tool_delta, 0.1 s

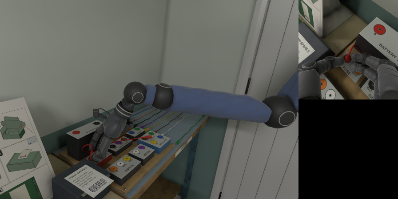R -158 429 605, -49 87 -8, -17 0 99, 17, tips 0 -21 159, 15 17 159, -15 19 160. Base. Camera 1304, 3 33 94, 100 -8 0

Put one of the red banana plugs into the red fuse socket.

R500500493500500500505t500499500i500505502m500502500 B500500500
